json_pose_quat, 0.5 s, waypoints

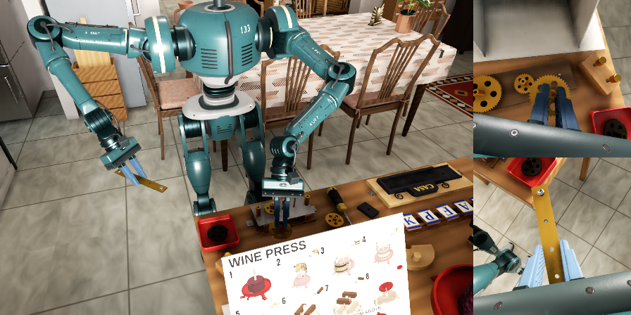R 339 -351 147, 35 37 -86, 71 -70 -1, 24. L 616 12 129, 54 -20 -81, -35 -94 0, 11. Base. Camera 1154 -261 816, -76 21 -61, 28 96 -1
{"right": {"position": [0.339, -0.351, 0.147], "rotation": [0.104, -0.891, -0.370, -0.242], "gripper": 0.024}, "left": {"position": [0.616, 0.012, 0.129], "rotation": [0.053, 0.937, -0.168, 0.300], "gripper": 0.011}, "base": [0.000, 0.000, 0.000]}

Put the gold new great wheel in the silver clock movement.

{"right": {"position": [0.339, -0.351, 0.148], "gripper": 0.001}, "left": {"position": [0.489, 0.116, 0.119], "rotation": [0.036, 0.946, -0.119, 0.300], "gripper": 0.000}}
